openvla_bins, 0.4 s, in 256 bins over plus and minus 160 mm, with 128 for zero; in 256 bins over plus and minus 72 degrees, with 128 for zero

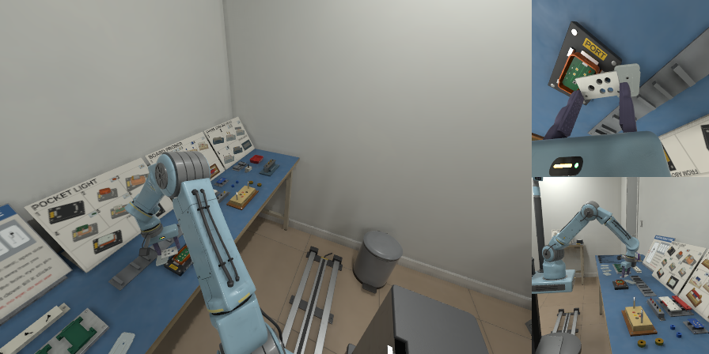R -395 279 737, 9 91 41, -91 24 -34, 55. Base. Camera 691, 0 -85 -52

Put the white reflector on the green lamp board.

158 131 127 121 90 97 159 128 128 128
